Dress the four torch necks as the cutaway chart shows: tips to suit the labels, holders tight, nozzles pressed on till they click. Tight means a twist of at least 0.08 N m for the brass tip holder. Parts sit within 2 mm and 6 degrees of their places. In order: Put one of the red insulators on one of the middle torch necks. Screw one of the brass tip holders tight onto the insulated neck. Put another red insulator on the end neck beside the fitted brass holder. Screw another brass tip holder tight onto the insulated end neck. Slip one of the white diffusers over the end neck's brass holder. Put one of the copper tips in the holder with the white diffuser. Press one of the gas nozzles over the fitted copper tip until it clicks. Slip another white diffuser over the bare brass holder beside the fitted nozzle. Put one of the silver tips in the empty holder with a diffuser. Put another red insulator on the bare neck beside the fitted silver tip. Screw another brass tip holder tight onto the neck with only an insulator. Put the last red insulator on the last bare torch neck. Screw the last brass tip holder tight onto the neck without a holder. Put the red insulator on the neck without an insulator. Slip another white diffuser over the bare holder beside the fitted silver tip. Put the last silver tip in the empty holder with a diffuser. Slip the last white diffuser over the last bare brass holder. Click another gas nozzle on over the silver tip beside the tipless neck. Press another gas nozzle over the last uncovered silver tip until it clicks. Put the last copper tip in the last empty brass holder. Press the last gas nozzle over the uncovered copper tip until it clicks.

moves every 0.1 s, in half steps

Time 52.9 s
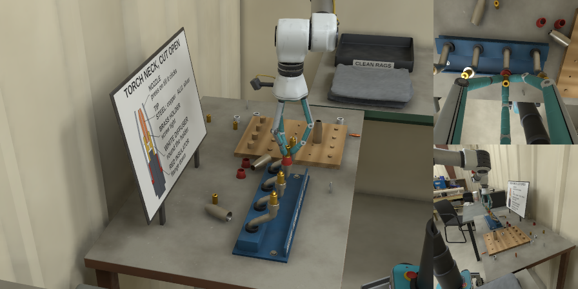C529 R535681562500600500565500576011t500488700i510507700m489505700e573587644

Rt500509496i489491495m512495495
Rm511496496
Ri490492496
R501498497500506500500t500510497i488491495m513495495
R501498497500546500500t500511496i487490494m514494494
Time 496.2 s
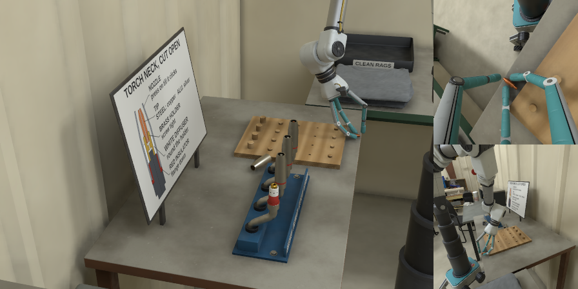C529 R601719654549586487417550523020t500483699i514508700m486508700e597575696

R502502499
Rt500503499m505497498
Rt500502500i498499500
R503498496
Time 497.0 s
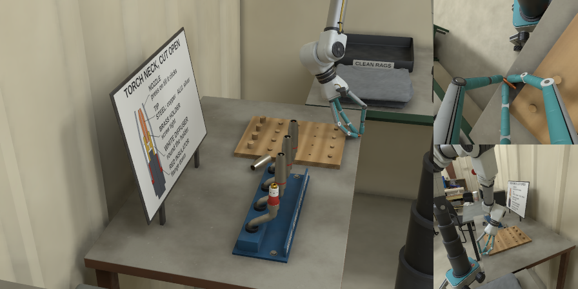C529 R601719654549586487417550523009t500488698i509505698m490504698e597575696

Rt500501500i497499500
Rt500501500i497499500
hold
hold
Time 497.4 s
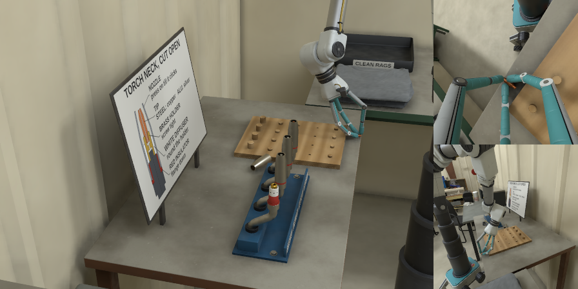C529 R601719654549586487417550523007t500489698i508504699m491504698e597575696

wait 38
R504498503
R505498511
R506498517
R507498519
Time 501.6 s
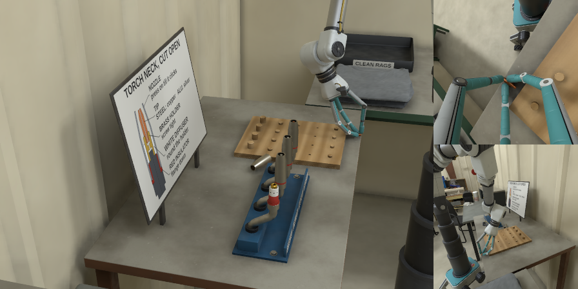C529 R602719656549586487417550523007t500489698i509504699m491504698e598575696

R506498517
hold
hold
hold
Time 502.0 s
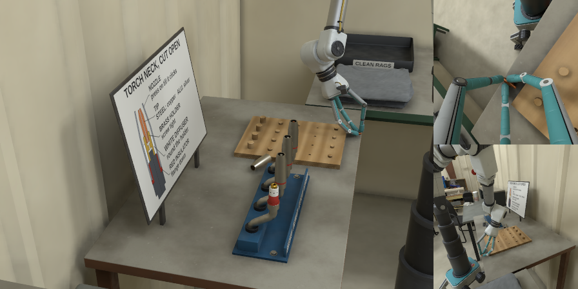C529 R602719658549586487417550523007t500489698i509504699m491504698e598574696

hold
hold
hold
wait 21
R502498499
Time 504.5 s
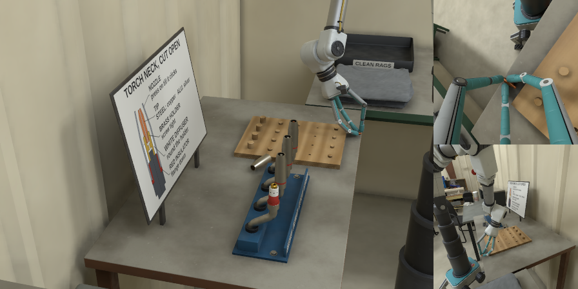C529 R602719658549586487417550523007t500489698i509504699m491504698e598574696

R503498505
R504498512
R504498518
R506498521
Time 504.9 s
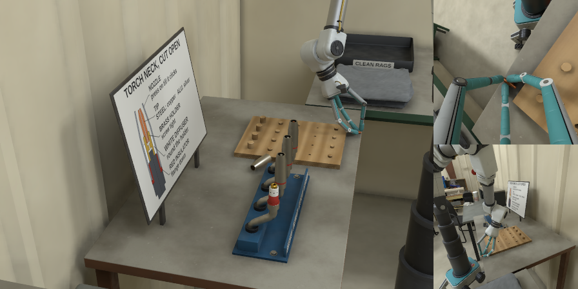C529 R603719660549586487417550523007t500489698i509504699m491504698e599573696

R507498523
R510498524
R510498524
R511498526
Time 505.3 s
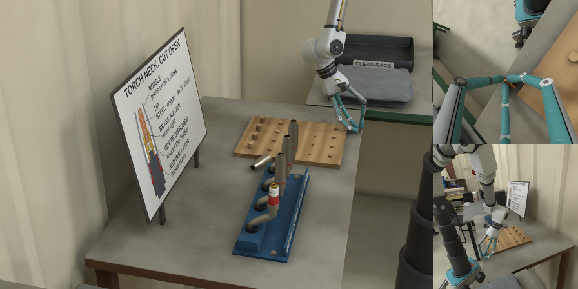C529 R604719664549586487417550523007t500489698i509504699m491504698e600572697

R509498527
R509498527
R509498527
R509498527
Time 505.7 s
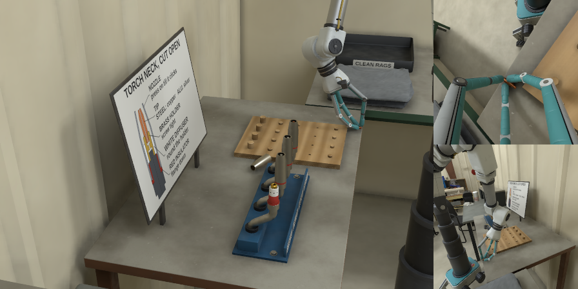C529 R605719669549586487417550523007t500489698i509504699m491504698e601571697

R509498527
R508498525
R504498525
R498498528
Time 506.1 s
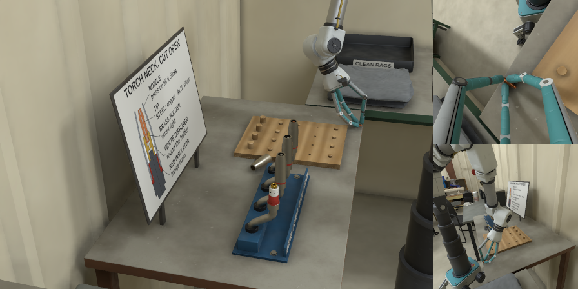C529 R606719673549586487417550523007t500489698i509504699m491504698e601570697

R492498529
R489498528
R483498524
R479498520
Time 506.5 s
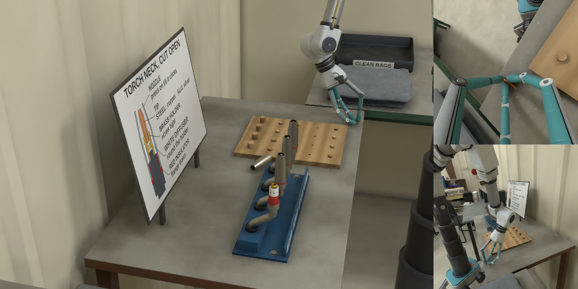C529 R604719678549586487417550523007t500489698i508504699m491504698e601570697

R475498517
R474498515
R478498513
R481498512
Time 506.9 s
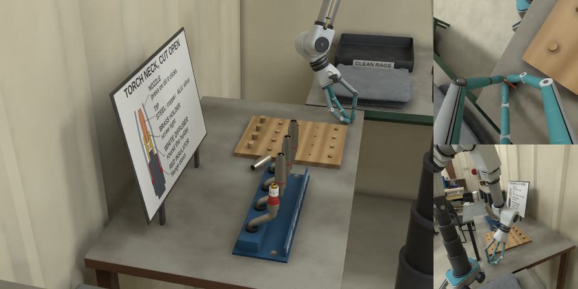C529 R600719680549586487417550523007t500489698i508504699m491504698e601571697

hold
R495498503
hold
hold
hold
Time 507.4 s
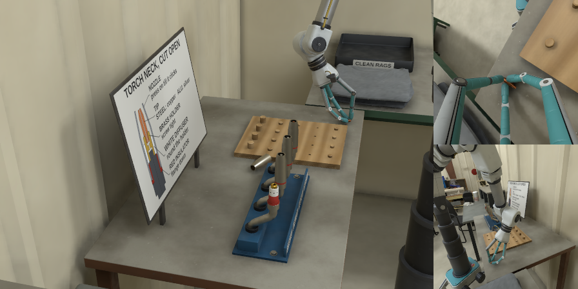C529 R598719681549586487417550523007t500489698i508504699m491504698e600571697

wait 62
Rt500499501i500501500m501501500
Rt500496501i503503501m497503501
Rt500495501i506505501m495505501
Rt500496501i506505501m495505501
Rt500498500
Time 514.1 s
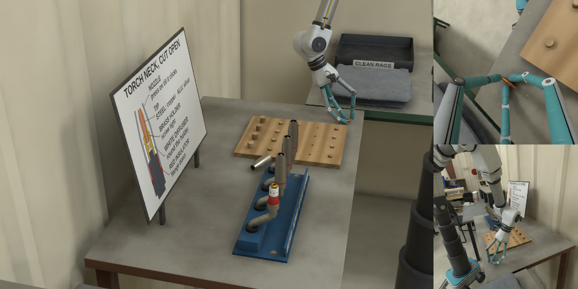C529 R598719681549586487417550523017t500484700i513507699m487507699e600571697

R501498497m497502501
R499490498i503503501m497502501
R497478499
R496462500
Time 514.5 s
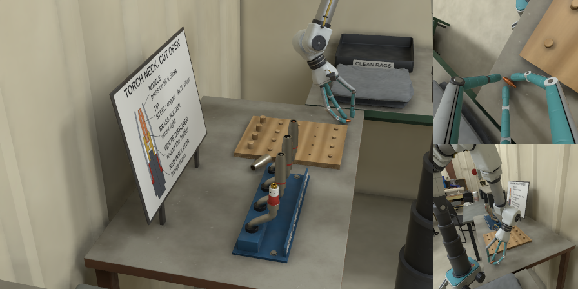C529 R598717681549586487417550523023t500483699i516510700m484509700e601570697

R496452500i500499500m501500500
R497460499i499499499
R499474498
hold
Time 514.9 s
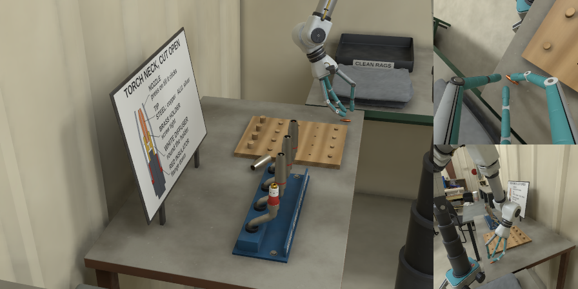C529 R597712682548586487417550523021t500483699i515509699m485509700e604566697

hold
hold
hold
R501480497
R501460497e528482502
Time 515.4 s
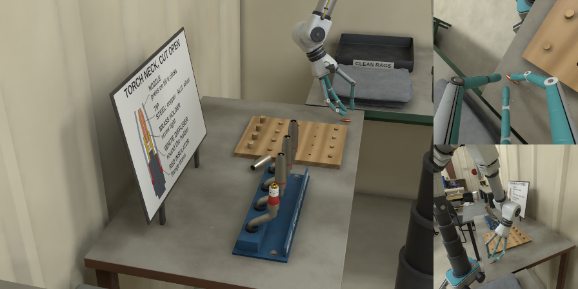C529 R597710682549586487417550523021t500483699i515509699m485509700e604566697

R501442497e534470501
R504432498e538464499
R504438498e535466498
R504448498500500500500
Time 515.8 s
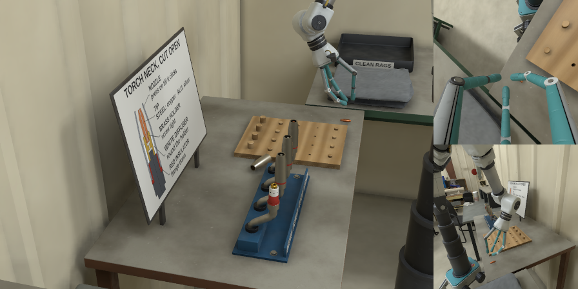C529 R597701682548587487416550523021t500483699i515509699m485509700e610560697

R501466497
R501480497
hold
hold
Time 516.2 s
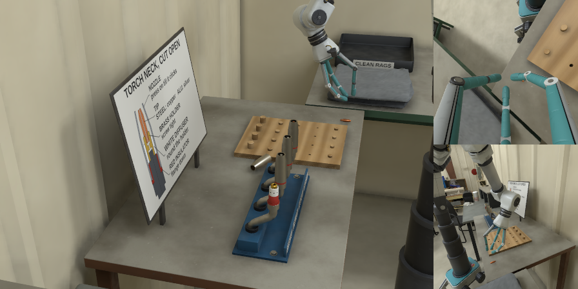C529 R597698682548587487416550523021t500483699i515509699m485509700e613557697

hold
Rt500499501i500500501m499500500
Rt500488504i510506504m490505503
Rt500463506i532518506m468518506
Rt500442503i553530503m447531503
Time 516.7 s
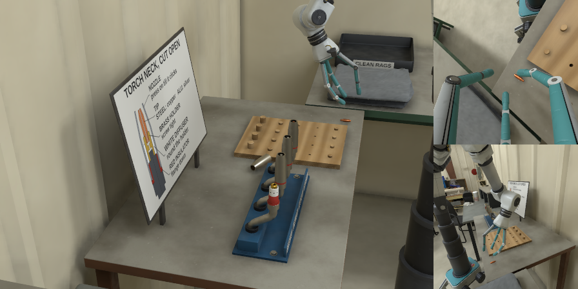C529 R597698682548587487417550523076t500454705i538522705m462522706e613557697

Rt500444496i554531496m446531496
Rt500461493i535520493m465520493
Ri515509495
hold
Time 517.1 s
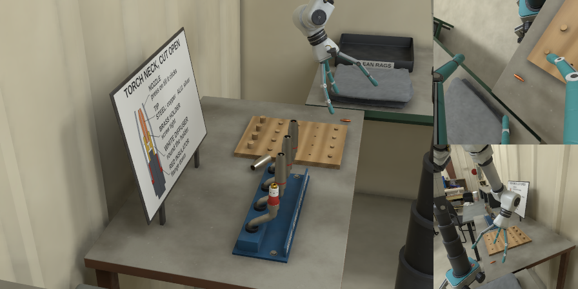C529 R597698682548587487417550523175t500405699i583547700m418547700e613557697

Rt500499500
Rt500504500i497499500m503499500
Rt500510500i492496500m508496500
Rt500513500i490494500m510494500
Rt500513500i490494500m510494500
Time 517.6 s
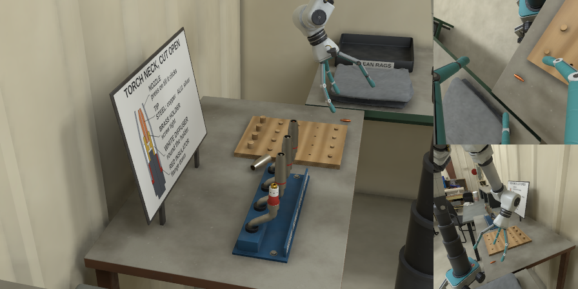C529 R597698682548587487417550523155t500417699i573542700m427542700e613557697

Rt500513500i490494500m510494500
Rt500512500i490494500m510494500
Rt500512500i490494500m510494500
Rt500513500i490494500m510494500
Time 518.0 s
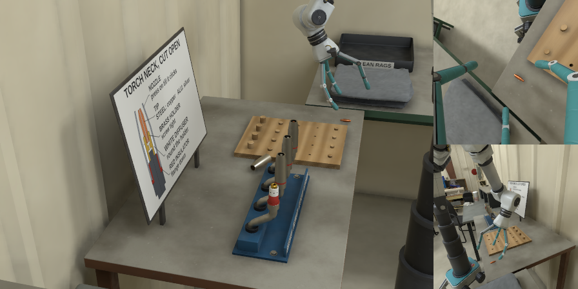C529 R597698682548587487417550523124t500434699i560535700m440535700e613557697

Rt500512500i490494500m510494500
Rt500512500i490494500m510494500
Rt500512500i490494500m510494500
Rt500512500i490494500m510494500
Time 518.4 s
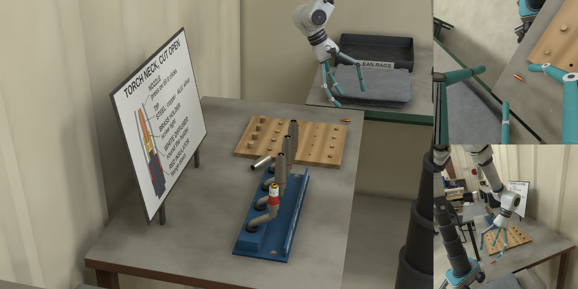C529 R597698682548587487417550523092t500450699i547527700m453527700e613557697

Rt500512493i490494500m510494500
Rt500512482i490494494m510494493
Rt500512472i490494484m511494483
Rt500511477i490494474m510494473
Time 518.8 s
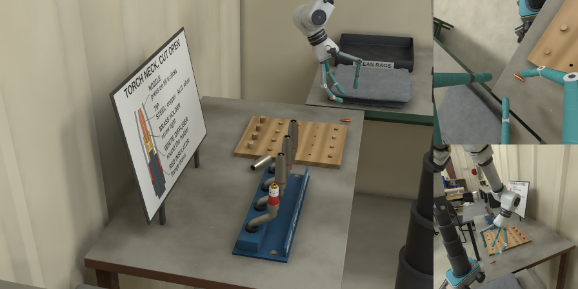C529 R597698682548587487417550523056t500468674i531518687m469518686e613557697

Rt500511488i490495476m509495477
Rt500510497i491495486m508495487
Rt500505500i492495495m508495496
Rt500503499i499499498m501500498
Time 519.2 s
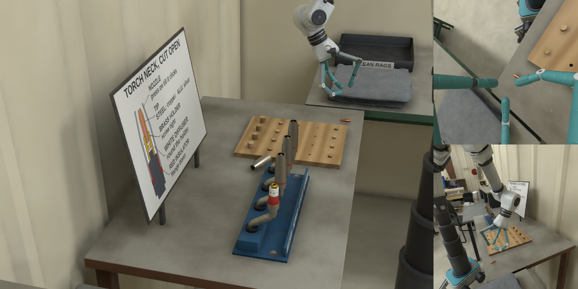C529 R597698682548587487417550523032t500479668i520511668m480511668e613557697

Rt500504499i498499498m502499498
Rt500501500i499499500m502499500
Rt500501499i496498499m505497499
Rt500501499i496498499
